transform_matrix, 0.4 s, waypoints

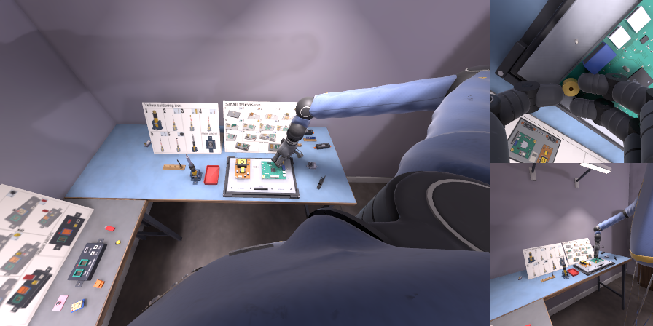R 558 -435 820, 7 7 -100, -27 96 5, 10, tips 0 -20 159, 15 16 160, -15 9 160. Base. Head -22 54. Camera 123 -36 1578, 54 -22 -81, -37 -93 0
matrix: -0.960 -0.271 0.072 0.558 -0.266 0.962 0.068 -0.435 -0.087 0.046 -0.995 0.820; gripper: 0.010; thumb: 0.000 -0.020 0.159; index: 0.015 0.016 0.160; middle: -0.015 0.009 0.160
base: 0.000 0.000 0.000
head: -0.384 0.944

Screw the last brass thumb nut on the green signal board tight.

matrix: -0.992 -0.094 0.086 0.557 -0.089 0.995 0.053 -0.436 -0.091 0.045 -0.995 0.818; gripper: 0.000; thumb: 0.000 -0.004 0.150; index: 0.015 0.001 0.153; middle: -0.015 -0.001 0.153
